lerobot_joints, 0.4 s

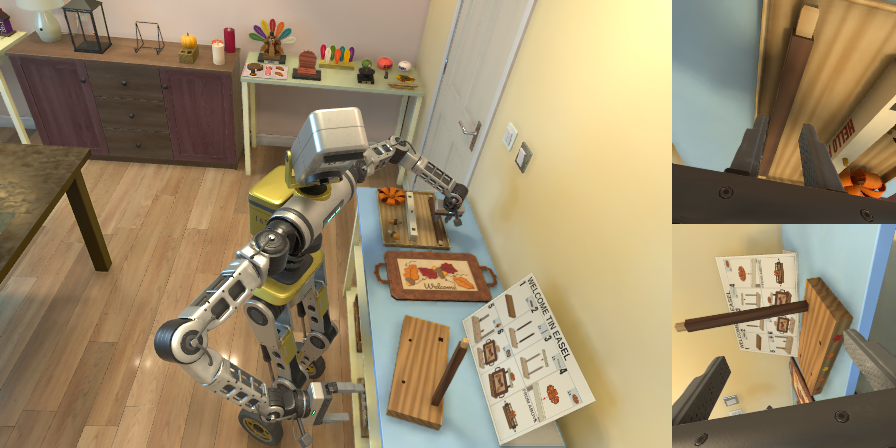R joints 82 94 -136 112 47 36 -85, 367 -318 159, 75 62 -23, -10 -24 -97, 110. L joints 29 79 -49 77 -116 78 -62, 324 621 84, -17 33 -93, -89 -45 0, 31. Torso joints 469. Base. Camera 498 -866 1233, -30 69 -66, 88 47 10
{"right_j1.pos": 82.4, "right_j2.pos": 94.2, "right_j3.pos": -135.8, "right_j4.pos": 111.7, "right_j5.pos": 47.2, "right_j6.pos": 36.0, "right_j7.pos": -85.3, "right_grip.pos": 100, "left_j1.pos": 28.5, "left_j2.pos": 79.2, "left_j3.pos": -49.4, "left_j4.pos": 77.4, "left_j5.pos": -115.6, "left_j6.pos": 77.6, "left_j7.pos": -61.7, "left_grip.pos": 28, "t1.pos": 469.4, "forward.pos": 0.0, "left.pos": 0.0, "turn_left.pos": 0.0}

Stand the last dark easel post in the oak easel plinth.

{"right_j1.pos": 82.4, "right_j2.pos": 94.2, "right_j3.pos": -135.8, "right_j4.pos": 111.7, "right_j5.pos": 47.2, "right_j6.pos": 36.0, "right_j7.pos": -85.4, "right_grip.pos": 100, "left_j1.pos": 27.9, "left_j2.pos": 78.4, "left_j3.pos": -49.9, "left_j4.pos": 75.9, "left_j5.pos": -116.3, "left_j6.pos": 76.1, "left_j7.pos": -62.0, "left_grip.pos": 28, "t1.pos": 469.4, "forward.pos": -0.1, "left.pos": 0.0, "turn_left.pos": 0.0}
